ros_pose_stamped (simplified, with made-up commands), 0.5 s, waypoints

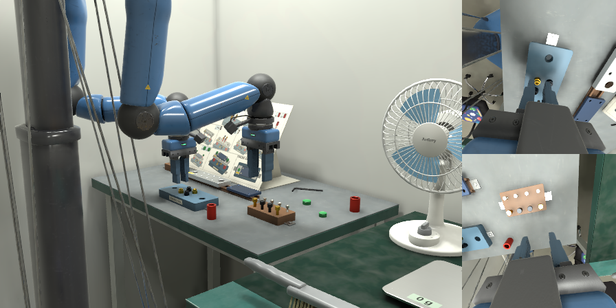R 322 -279 142, 0 0 -100, -1 -100 0, 41. L 292 42 69, -1 -4 -100, 100 0 -1, 20. Base. Camera -602 -1268 511, 62 75 -23, 77 -64 0
right_pose: {position: {x: 0.3224, y: -0.2792, z: 0.1419}, orientation: {x: 1.000, y: -0.004, z: -0.001, w: 0.001}}
right_gripper: {position: 0.0407}
left_pose: {position: {x: 0.2921, y: 0.0424, z: 0.0689}, orientation: {x: 0.707, y: 0.707, z: -0.016, w: 0.010}}
left_gripper: {position: 0.0197}
base: {forward: 0.0000, left: 0.0000, turn_left: 0.000}

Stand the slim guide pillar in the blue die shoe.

right_pose: {position: {x: 0.3224, y: -0.2789, z: 0.1420}, orientation: {x: 1.000, y: -0.004, z: -0.001, w: 0.001}}
left_pose: {position: {x: 0.3535, y: 0.1519, z: 0.1101}, orientation: {x: 0.707, y: 0.707, z: -0.013, w: 0.006}}
left_gripper: {position: 0.0227}
base: {forward: -0.0001, left: 0.0000, turn_left: 0.000}
